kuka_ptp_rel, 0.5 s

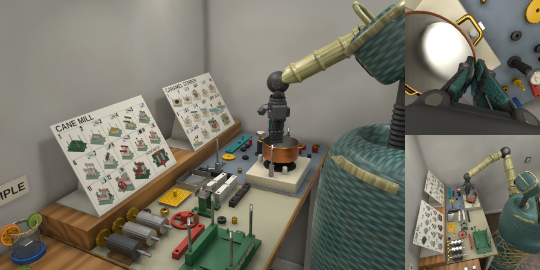R joints 154 33 24 115 -46 -60 156, 646 -246 136, -1 0 -100, 89 -46 -1, 7. Torso joints 511. Base. Camera -284 712 632, 79 -51 -34, -55 -83 -3

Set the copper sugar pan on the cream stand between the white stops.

PTP_REL {A1 -0.34, A2 -0.09, A3 -0.30, A4 -0.03, A5 -0.02, A6 0.28, A7 0.04}
GRIP(0.0)
